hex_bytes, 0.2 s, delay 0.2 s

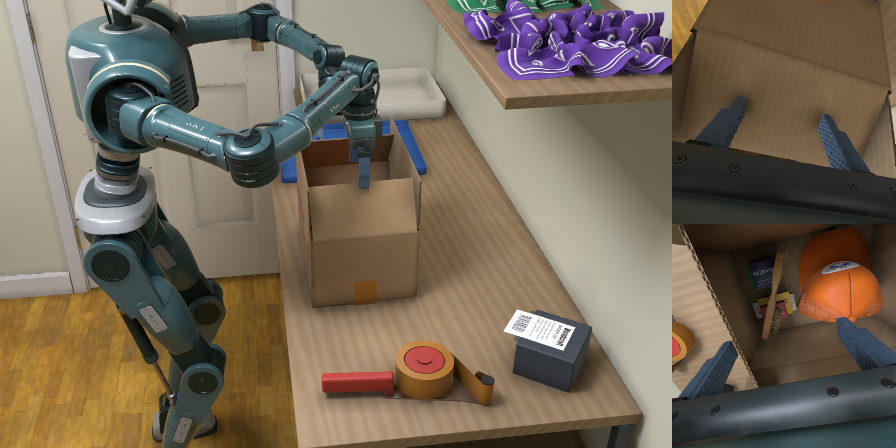R 36 757 1441, 0 100 0, -14 0 99, 110. L 1 796 1642, 13 77 -63, 98 2 22, 80. Base. Camera 1828, -1 53 85, 100 1 0

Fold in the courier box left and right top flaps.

8008AA8FD8008008000078477FA8F680080080045E800800800
